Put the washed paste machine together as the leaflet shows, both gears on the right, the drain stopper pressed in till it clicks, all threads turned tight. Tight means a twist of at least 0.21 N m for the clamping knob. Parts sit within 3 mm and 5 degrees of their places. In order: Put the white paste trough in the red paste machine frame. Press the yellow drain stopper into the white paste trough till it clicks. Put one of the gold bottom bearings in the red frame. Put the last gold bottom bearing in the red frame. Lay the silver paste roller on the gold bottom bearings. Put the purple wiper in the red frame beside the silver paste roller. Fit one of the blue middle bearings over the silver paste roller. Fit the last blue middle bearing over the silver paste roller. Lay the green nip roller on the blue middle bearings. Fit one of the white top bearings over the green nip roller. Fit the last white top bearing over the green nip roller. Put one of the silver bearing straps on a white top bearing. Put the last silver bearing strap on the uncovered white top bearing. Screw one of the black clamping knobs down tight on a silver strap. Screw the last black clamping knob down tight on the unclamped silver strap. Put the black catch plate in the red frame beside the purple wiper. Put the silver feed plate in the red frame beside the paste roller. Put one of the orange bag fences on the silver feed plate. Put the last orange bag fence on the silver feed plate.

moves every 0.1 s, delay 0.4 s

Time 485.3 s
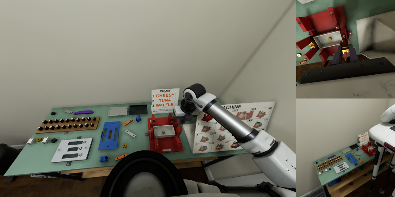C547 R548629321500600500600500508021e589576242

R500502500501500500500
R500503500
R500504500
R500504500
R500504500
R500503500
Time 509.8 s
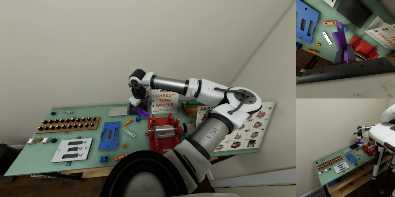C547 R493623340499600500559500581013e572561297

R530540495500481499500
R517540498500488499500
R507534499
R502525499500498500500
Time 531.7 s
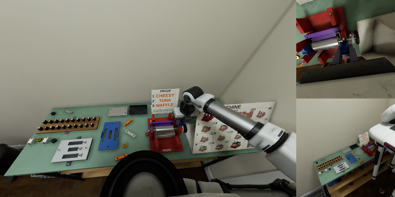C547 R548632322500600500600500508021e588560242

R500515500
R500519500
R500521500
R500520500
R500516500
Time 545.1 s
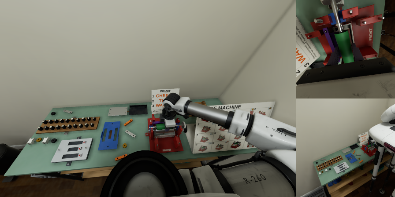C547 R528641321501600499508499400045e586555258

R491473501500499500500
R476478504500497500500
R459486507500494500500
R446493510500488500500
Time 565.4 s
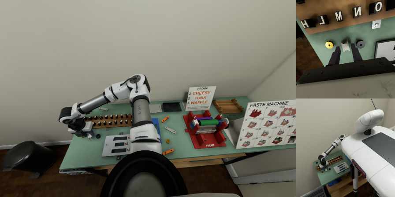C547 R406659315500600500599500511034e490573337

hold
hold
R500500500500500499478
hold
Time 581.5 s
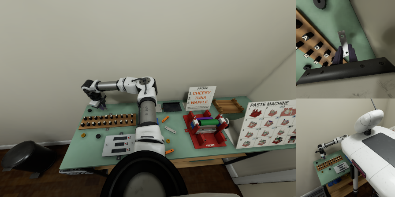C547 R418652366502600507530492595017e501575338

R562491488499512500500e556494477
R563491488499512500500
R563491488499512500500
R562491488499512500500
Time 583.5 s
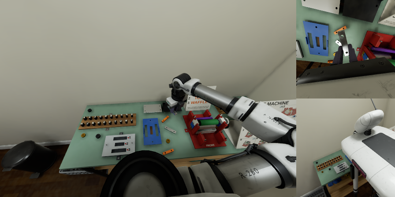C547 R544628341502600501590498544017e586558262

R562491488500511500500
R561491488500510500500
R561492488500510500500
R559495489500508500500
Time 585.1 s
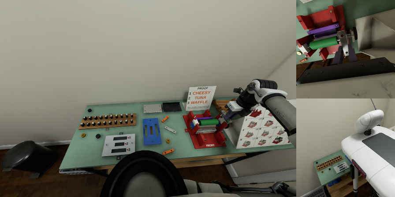C547 R616625326500600500600500508017e588562241

R500505501499500499500
R500505500
R500505500
R500505500
R500506500
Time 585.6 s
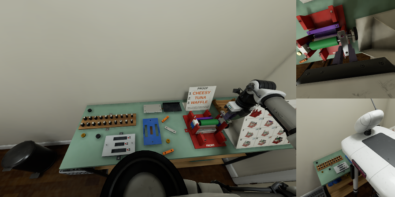C547 R616627326500600500600500508017e588563241

R500508500
R500500500500500500500
hold
hold
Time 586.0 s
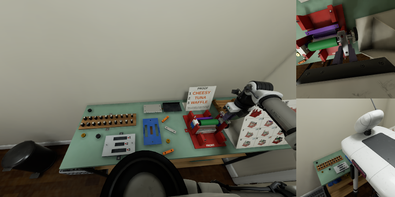C547 R616628327501600500600499508017e588563241

hold
hold
hold
R500501500500501501500
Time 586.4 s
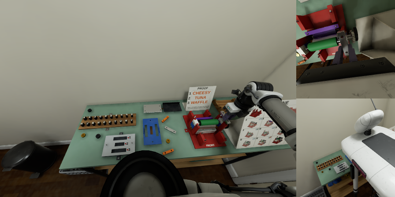C547 R616628326501600500600499508017e588563241

R500503500
R500505500
R501505500
R501506500
R500508500
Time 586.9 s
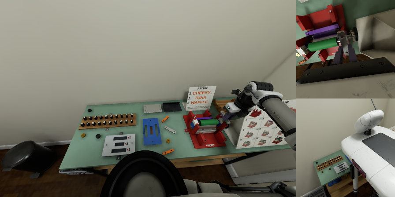C547 R616629326500600500600500507017e588563241

R500509500
R500509499
R500511499
R500513499
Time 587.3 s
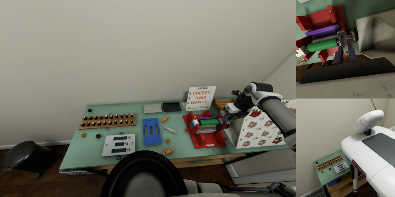C547 R616630327500600501600500507017e588564241

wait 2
R500512499497500501500
R500510499495500501500
R501507499493500501500
R501505499492501500500
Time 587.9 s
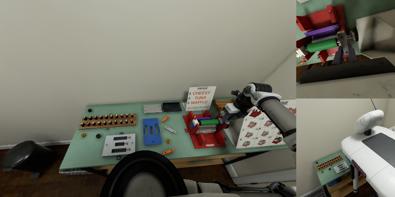C547 R616630327501600501600499507017e589564241

R500502499492501499500
R500499499492500499500
R500497499493500500500
R500499500495500500500
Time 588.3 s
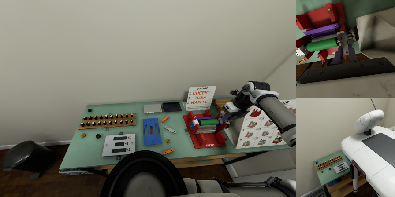C547 R616630326500600495600501507017e588563244

R501502500
R501504500
R500507499
R500501500500500500500
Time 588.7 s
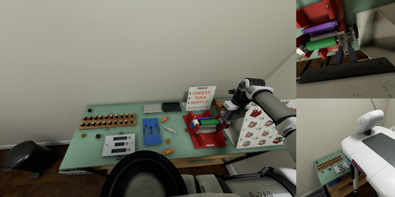C547 R616629326500599485600501507017e588561249

hold
hold
hold
hold
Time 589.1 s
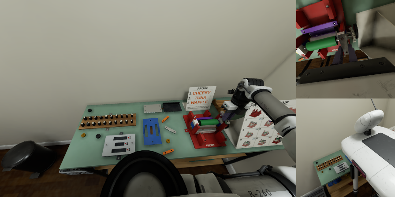C547 R616630326501599485600500507017e588562251

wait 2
R500501499
R500503499499500500500
R500505500
R500505500
R500505500
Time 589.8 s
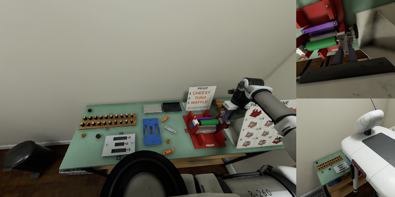C547 R616629326501599484600501507017e588561250

R500506501
R500505501
R500506501
R500507501
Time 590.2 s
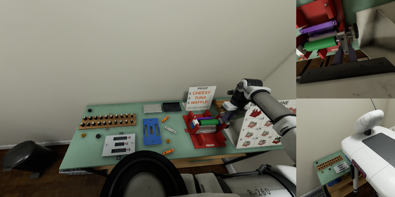C547 R616631326501599483600500507017e588562251

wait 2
R500506501498500499500
R500503500493499499500
R500500500489499499500
R500495499488499499500
R500494499490499498500
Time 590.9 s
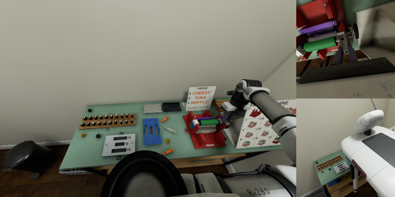C547 R617632326501599483600500507017e588562251

R500499500
R500503500
R500505500
R500505500
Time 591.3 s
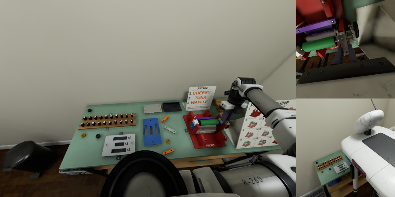C547 R616631325502595470600500508017e587561258

R500506500
R500504500
R500503500
hold
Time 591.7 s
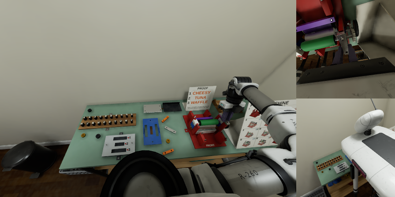C547 R616632325504594466600499509017e587561261

hold
R500500500
hold
hold
hold
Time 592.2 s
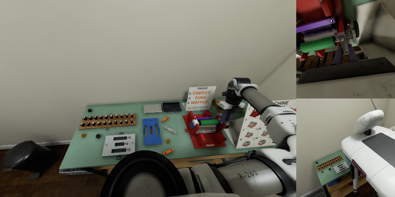C547 R616633326504594467600499508017e587562261

R500501500500500500510
hold
hold
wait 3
R500497500
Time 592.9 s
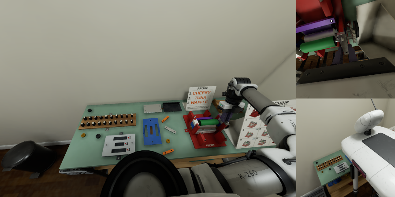C547 R616633326504594466600499508017e587562261

R499488500
R495480500500499500500
R485475500501497501500
R472476499503493501500
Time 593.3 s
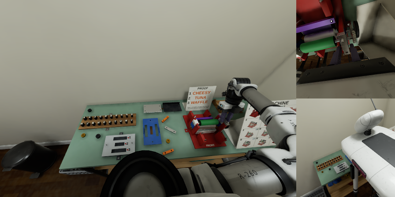C547 R616633325504594466600499509027e587562261

R458482500505487501500
R447491500506482502500
R442498501506480503500
R441503500506480503500
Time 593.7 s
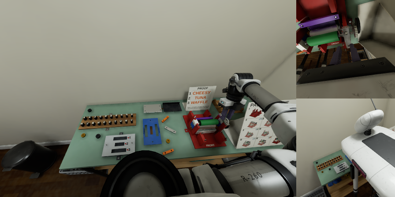C547 R612625325504594467599500511027e586558259

R440506500507480504500
R440508500507479504500
R440510501506479505500
R441513501505479506500
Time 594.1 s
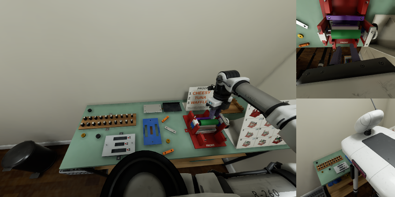C547 R591622326509597477593500536027e586552251

R442518501505479506500
R445524500505480506500e505521508
R451531500504481506500e506528511
R461536500504484506500e504527511
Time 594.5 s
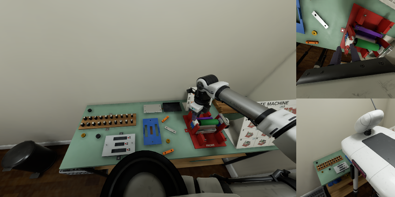C547 R566625326509599489579499562027e586553247

R475537500503489504500e503525509
R486533500501494503500
R494526500500497501500
R499519500
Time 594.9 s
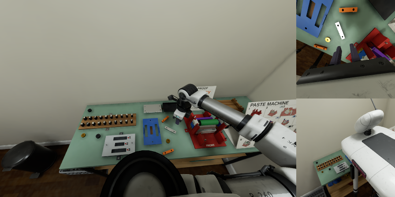C547 R545636326503600497558500581027e588561250

R500509500
hold
hold
R500509500
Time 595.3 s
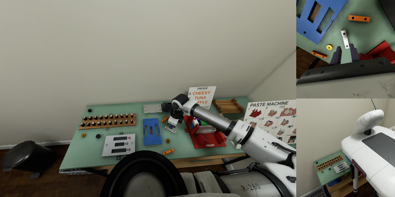C547 R539649326500600499551501586027e589570254

R500519500501501500500
R499526501
R500526501
R500523500
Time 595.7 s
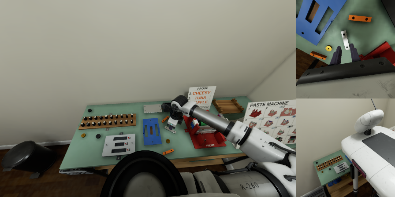C547 R539650326500600499551500586027e589571254

R501518500
R500510500
hold
hold
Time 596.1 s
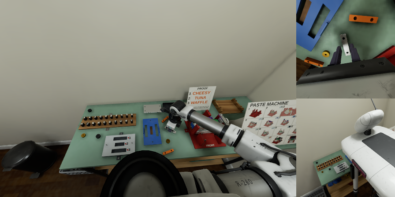C547 R539661326500600500552500585027e589576255

hold
R500500500500500501482
hold
hold
hold
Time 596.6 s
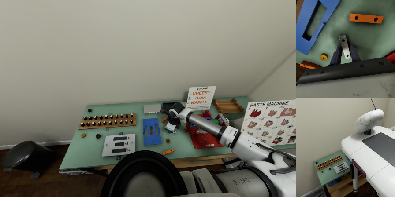C547 R539664326500600500552500585027e589579256

hold
hold
R500494500500501500500
R501483500
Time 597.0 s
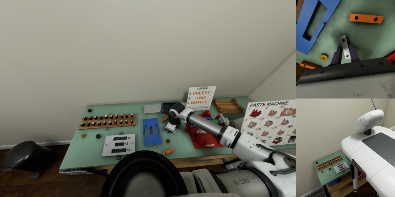C547 R539664326500600500552500585018e589579256

R504469500500507500500
R508457499500518500500e500480488
R516451499500527500500e500479481
R526452499500532500500
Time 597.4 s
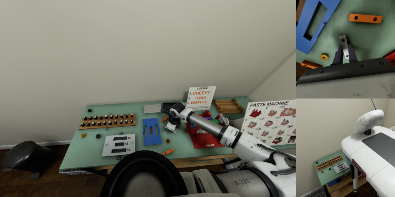C547 R539662326500600500553500585017e589579256

R536457499500534500500
R544463499500535500500
R547471498500532500500
R545477499500529500500
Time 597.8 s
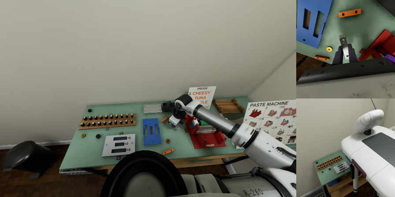C547 R544645326500600501574500568017e589571251

R538482499499523500500
R531485499500515500500
R521492499500507500500
R512500500
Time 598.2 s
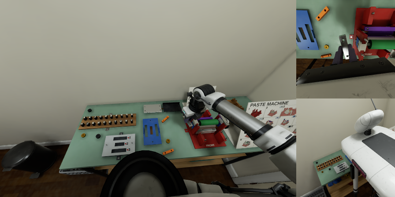C547 R562630325500600501597500526017e588562240

R505505500
hold
hold
hold
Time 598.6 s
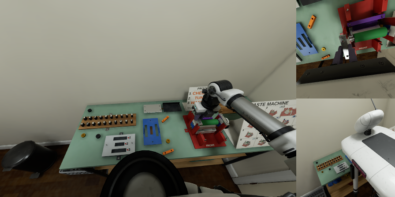C547 R573625325499600500600501507017e587559236

R500500501501500500500
R500501502502499500500
R500503502502499500500
R500504502
R500505501501500500500
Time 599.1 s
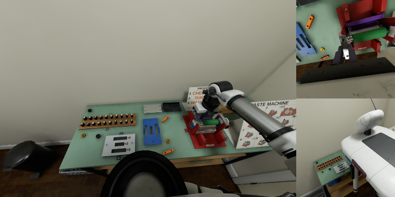C547 R574627325500600500600500507017e587560236

R500506500
R500506499
R500505500
R500505500
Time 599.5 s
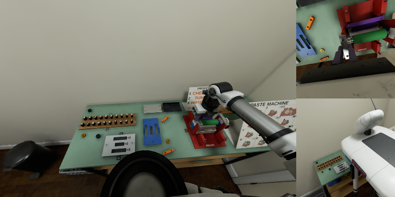C547 R574628326500600502600500508017e587561236

R500506500
R500506500
R500506500
R500505500
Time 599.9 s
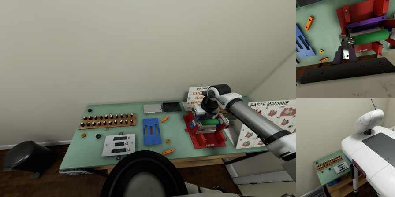C547 R574630325500600503600500508017e587562235

R500505500
R500504500
R500500500
hold
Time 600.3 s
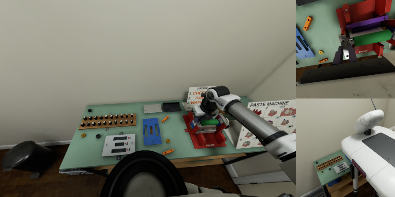C547 R574632325500600503600500508017e588563235

hold
hold
hold
hold
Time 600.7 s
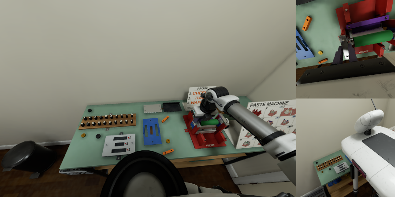C547 R574633326500600503600500508017e588564236

R500500500500500500522
hold
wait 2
R500499500
R499493500
